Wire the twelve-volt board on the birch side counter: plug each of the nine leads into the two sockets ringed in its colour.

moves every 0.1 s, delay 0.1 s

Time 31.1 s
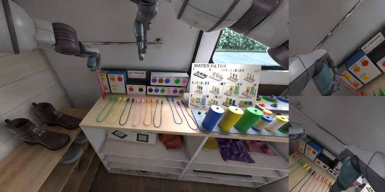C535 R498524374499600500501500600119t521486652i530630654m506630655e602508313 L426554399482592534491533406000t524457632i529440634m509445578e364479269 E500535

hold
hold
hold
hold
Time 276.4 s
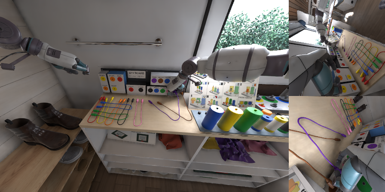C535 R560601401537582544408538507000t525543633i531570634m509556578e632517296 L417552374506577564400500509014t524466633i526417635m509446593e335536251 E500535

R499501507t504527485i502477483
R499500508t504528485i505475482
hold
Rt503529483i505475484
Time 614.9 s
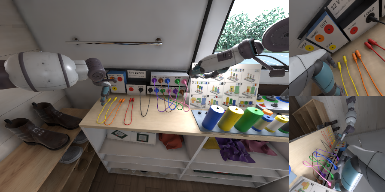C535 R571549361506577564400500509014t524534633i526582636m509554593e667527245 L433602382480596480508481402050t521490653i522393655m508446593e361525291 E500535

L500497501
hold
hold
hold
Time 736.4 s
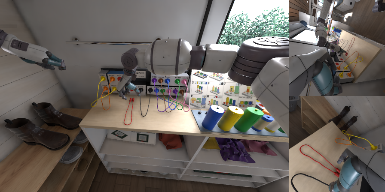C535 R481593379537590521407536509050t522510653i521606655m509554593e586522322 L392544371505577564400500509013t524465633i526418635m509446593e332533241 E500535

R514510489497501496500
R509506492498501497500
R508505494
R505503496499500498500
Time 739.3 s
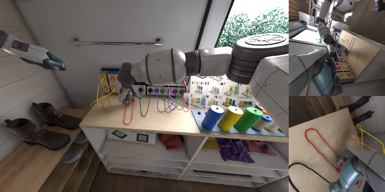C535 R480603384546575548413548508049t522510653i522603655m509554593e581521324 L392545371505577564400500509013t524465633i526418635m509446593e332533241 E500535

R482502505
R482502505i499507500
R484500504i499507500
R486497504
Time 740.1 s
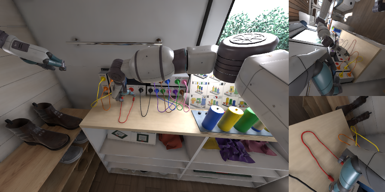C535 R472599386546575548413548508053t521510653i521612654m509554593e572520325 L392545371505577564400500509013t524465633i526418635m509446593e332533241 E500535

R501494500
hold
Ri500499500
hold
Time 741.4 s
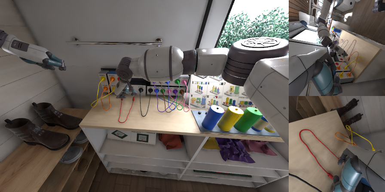C535 R475599389536581546407536510025t524526633i525587635m509554593e581522324 L392545371505577564400500509013t524465633i526418635m509446593e332533241 E500535

R508507509500502512500t500502501i500498499
R508507509501502512500t501508497i502488496m500500497e525514494
R508507509501501511500t500498499i500499500m500501500
R508506509501501511500t500501500m500500501
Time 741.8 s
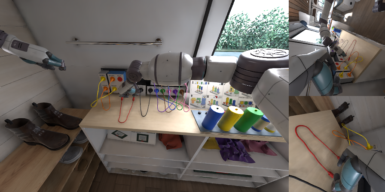C535 R478602393523586546403519512011t524534632i527577633m509554591e592530321 L392545371505577564400500509013t524465633i526418635m509446593e332533241 E500535

R508506508501501510500t500504499i500499500m500500501
R507505507501501509500t501514496i502487495m500499496
R506504506501501507500t500500501i500501501m500499500
R504504504501501506500t500496502m500500501
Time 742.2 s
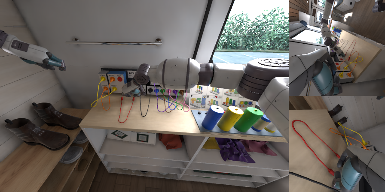C535 R480604396512588547401507514002t525541631i527573632m509554590e599536319 L392545371505577564400500509013t524465633i526418635m509446593e332533241 E500535

R502503503501500504500
R502502502501500503500
R501502502500500502500t500498500
R502502502500500502500
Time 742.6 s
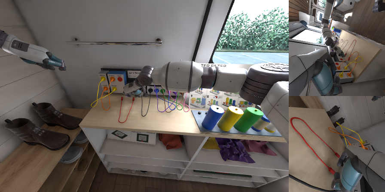C535 R481605397509587548401502514013t524535633i526582635m509554593e601538319 L392545371505577564400500509013t524465633i526418635m509446593e332533241 E500535

hold
hold
Rt500499501
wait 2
R500502500497500501500
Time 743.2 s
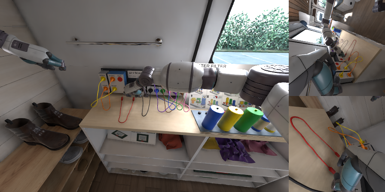C535 R481605397508588548401501514014t524534633i526582635m509554593e602539318 L392545371505577564400500509013t524465633i526418635m509446593e332533241 E500535

R500504500494500501500
R499507501490501502500
R499509501486501503500e491506504
R499511501485500503500e490509504
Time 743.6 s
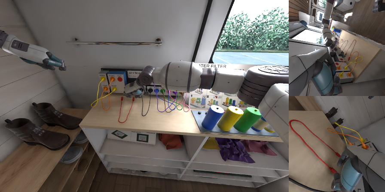C535 R481607397506592538401500515014t524534634i526582635m509554593e601540319 L392545371505577564400500509013t524465633i526418635m509446593e332533241 E500535

R499511501486499503500e490512504
R499511500489500502500
R499510501493500502500
R499510500495500501500
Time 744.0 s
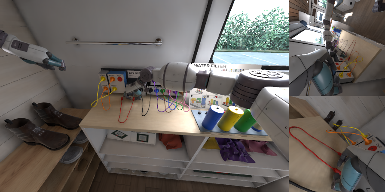C535 R480612396502598521401499515014t524534634i526582635m509554593e596545320 L392545371505577564400500509013t524465633i526418635m509446593e332533241 E500535

R500510500t499500500
R501507500498500500500
Rt500502500i500499501
Rt500505500i500496501
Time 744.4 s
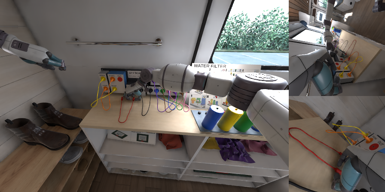C535 R480613397501598518401499515014t524534633i526581634m509554593e595547321 L392545371505577564400500509013t524465633i526418635m509446593e332533241 E500535

hold
Rt500504500i500496501
Ri500496501
hold
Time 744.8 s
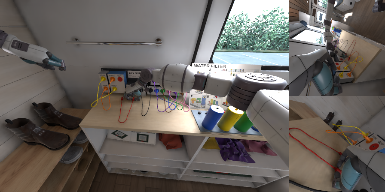C535 R480613397501598517401499515007t524538633i526577634m509554593e595547321 L392545371505577564400500509013t524465633i526418635m509446593e332533241 E500535

R501506500t500502500i500497501
Rt500503500i500497501
Rt500503500i500497501
Rt500504500i500497501
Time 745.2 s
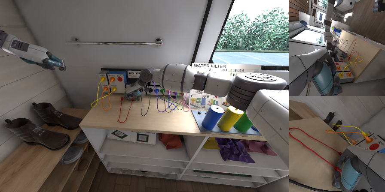C535 R480613397501598517401499515003t524541633i527573634m509554593e595547321 L392545371505577564400500509013t524465633i526418635m509446593e332533241 E500535

Rt501500500i500500501
Rt501502499i500498500m500500498
Rt501505498i501496499m500499496
hold
Rm500500496
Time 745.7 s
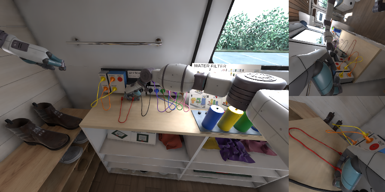C535 R480613397501598517401499515001t524542633i527573634m509554591e595547321 L392545371505577564400500509013t524465633i526418635m509446593e332533241 E500535

Rm500500496
Ri500496499m500500496
Rm500500496
hold
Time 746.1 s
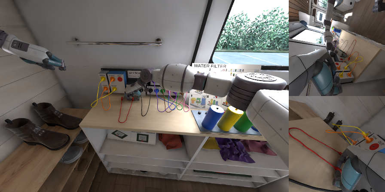C535 R480613397501598517401499515000t524543633i527573634m509554585e595547321 L392545371505577564400500509013t524465633i526418635m509446593e332533241 E500535

R502506500501500499500m500500496
R502505500507500498500
R502505500514500497500
R502505500518500497500m500501498e513486495
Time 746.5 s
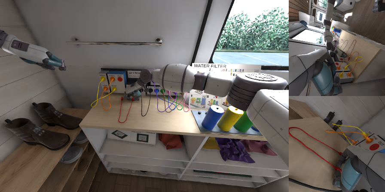C535 R480613397502598520401499515000t524543633i527573633m509554581e596546321 L392545371505577564400500509013t524465633i526418635m509446593e332533241 E500535

R502505500519500497500
R502505500519500497500
R501505500518500497500
R501505500518499497500
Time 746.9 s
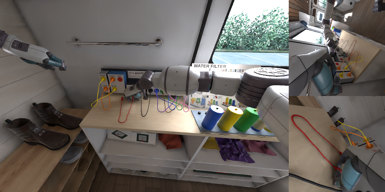C535 R480613397506588547401499515001t524543633i527573633m509555579e601542319 L392545371505577564400500509013t524465633i526418635m509446593e332533241 E500535

R501505500519499497500
R501505500519500497500
R501505500518500497500e506523496
R500505501512500498500
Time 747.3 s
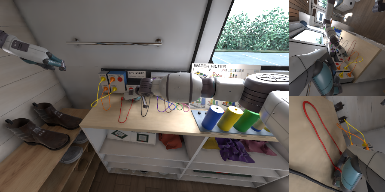C535 R480612398509576565401499514001t524542633i527572633m509555579e604547317 L392545371505577564400500509013t524465633i526418635m509446593e332533241 E500535

hold
hold
hold
R501498501t501507497i501495499m500501500
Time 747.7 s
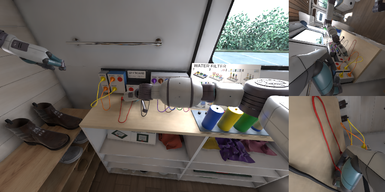C535 R480612398510568572401499514001t524542633i527572633m509555579e605551317 L392545371505577564400500509013t524465633i526418635m509446593e332533241 E500535

R501492501t502513494i502490496m500501501
R500485502t502517491i503485492
R500481501t502514494i502488494m500500499
R500480500t501510496i501491496m500500498
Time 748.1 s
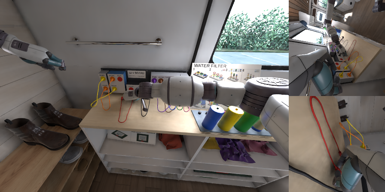C535 R480608398510568572401499514001t524543633i527572634m509556580e605547316 L392545371505577564400500509013t524465633i526418635m509446593e332533241 E500535

R500482499t502508497i501493497
R500482500
R500482501e500484500
R500482501499500500500
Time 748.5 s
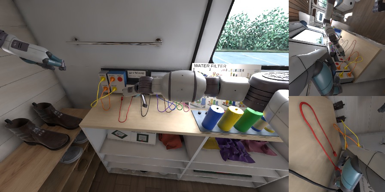C535 R480601398510568573401499514001t524543633i527572635m509556578e606544316 L392545371505577564400500509013t524465633i526418635m509446593e332533241 E500535

R498483501497500500500
R496492503492499500500
R494501506487498501500
R493508508482498502500t501508496i501491496m500500501
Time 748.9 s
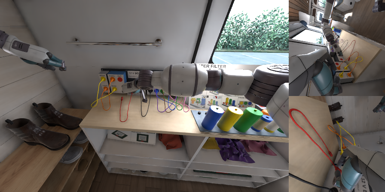C535 R479596399509573568401500513001t524543633i527572635m509556578e603536318 L392545371505577564400500509013t524465633i526418635m509446593e332533241 E500535

R492510509481498502500t501508497i501492497
R492509508484498502500t502509496i502491496
R494508505487498501500t502511495i502489494e485500506
R496505503491499501500t502513494i502488493
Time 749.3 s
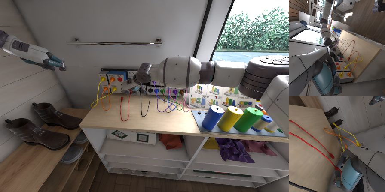C535 R476600401505587549401500510001t524543633i527572635m509556579e596533320 L392545371505577564400500509013t524465633i526418635m509446593e332533241 E500535

R497502502494499501500t502509495i502491495m500500499
Rt501508496i501493496
R500501500t501508497
hold
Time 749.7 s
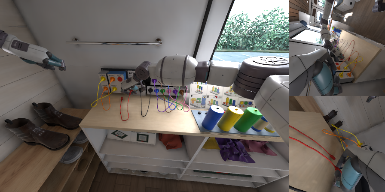C535 R475601401504590543400500509001t524543633i527572635m509556578e594534321 L392545371505577564400500509013t524465633i526418635m509446593e332533241 E500535

hold
hold
R499500504501502500500
R499500507502503500500
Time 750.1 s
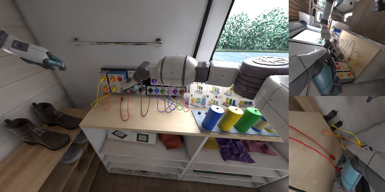C535 R475601402504590543400500510001t524543633i527572635m509556578e594534321 L392545371505577564400500509013t524465633i526418635m509446593e332533241 E500535

R498500509503503499500
R498500508503502499500
R499500507
R501500506
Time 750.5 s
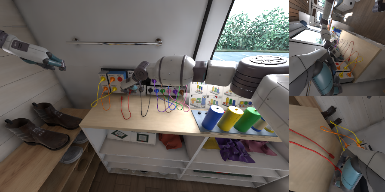C535 R474601405507589546401501513001t524543633i527572635m509556578e592534322 L392545371505577564400500509013t524465633i526418635m509446593e332533241 E500535

R501500505
R500500504
hold
hold
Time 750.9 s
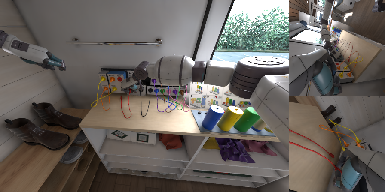C535 R475601407506589546401501513001t524543633i527572635m509556578e592534322 L392545371505577564400500509013t524465633i526418635m509446593e332533241 E500535

Rt502509496i502491495m500500501
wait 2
R500500501t502511495i502489494
Rt502512495i502488494
R501500502t502514494i502486493
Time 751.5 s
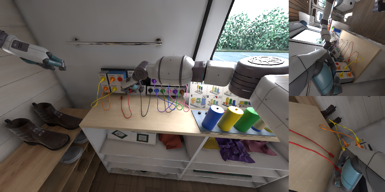C535 R475601407507589546401501513001t524543633i527572634m509556579e591534322 L392545371505577564400500509013t524465633i526418635m509446593e332533241 E500535

R501500504t502517492i503484491
Rt503520490i504481489
R501500503t503523488i504479487
Rt503525486i505477484
